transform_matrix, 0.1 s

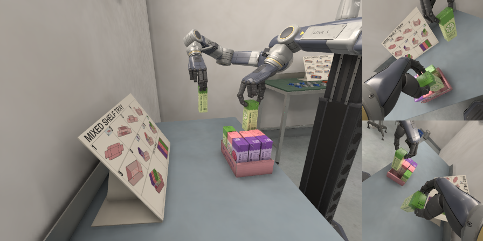R 498 -264 1142, 0 0 -100, 32 95 0, 43, tips 15 15 125, 24 73 125, 7 72 126, -11 43 56, -22 42 51. L 405 -52 1102, 0 0 -100, -95 32 0, 34, tips 15 -21 124, 24 -70 126, 6 -70 126, -10 -42 56, -22 -41 51. Base. Camera 877 426 1293, -34 -87 -37, -92 39 -7
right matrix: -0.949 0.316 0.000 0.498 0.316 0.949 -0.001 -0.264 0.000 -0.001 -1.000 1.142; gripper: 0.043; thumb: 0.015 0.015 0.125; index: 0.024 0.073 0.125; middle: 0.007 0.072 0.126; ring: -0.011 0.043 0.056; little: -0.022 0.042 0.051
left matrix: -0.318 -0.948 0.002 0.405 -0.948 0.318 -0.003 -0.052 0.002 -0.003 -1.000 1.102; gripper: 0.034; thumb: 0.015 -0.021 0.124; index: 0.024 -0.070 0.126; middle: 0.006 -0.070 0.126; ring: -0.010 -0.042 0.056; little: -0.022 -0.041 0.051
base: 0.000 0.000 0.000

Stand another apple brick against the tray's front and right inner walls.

right matrix: -0.949 0.316 0.000 0.498 0.316 0.949 -0.001 -0.263 0.000 -0.001 -1.000 1.143; gripper: 0.028; thumb: 0.017 0.027 0.123; index: 0.023 0.067 0.125; middle: 0.006 0.066 0.124; little: -0.021 0.041 0.052
left matrix: -0.317 -0.948 0.002 0.409 -0.948 0.317 -0.003 -0.049 0.002 -0.003 -1.000 1.074; gripper: 0.020; thumb: 0.015 -0.032 0.122; index: 0.023 -0.064 0.125; middle: 0.006 -0.064 0.124
